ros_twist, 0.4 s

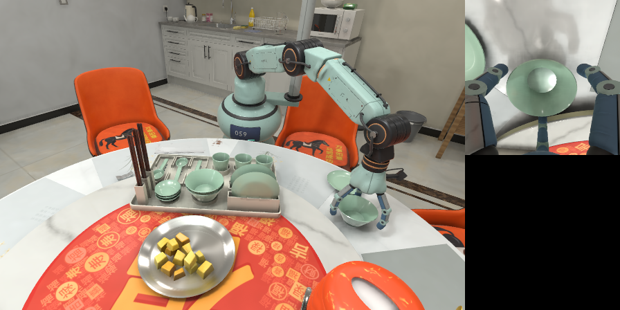R 537 393 46, 0 0 -100, 97 -23 0, 122, tips 0 -69 147, 60 34 147, -60 35 146. Base. Camera 1139 129 569, -83 -14 -54, -18 98 2

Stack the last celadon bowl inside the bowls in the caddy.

twist: {linear: {x: -0.001, y: 0.001, z: -0.004}, angular: {x: 0.00, y: 0.00, z: 0.00}}
gripper: {position: 0.116}
thumb: {thumb_x: 0.000, thumb_y: 0.015, thumb_z: 0.000}
index: {index_x: -0.012, index_y: -0.007, index_z: 0.000}
middle: {middle_x: 0.013, middle_y: -0.007, middle_z: -0.001}
cmd_vel: {linear: {x: 0.000, y: 0.000}, angular: {z: 0.000}}
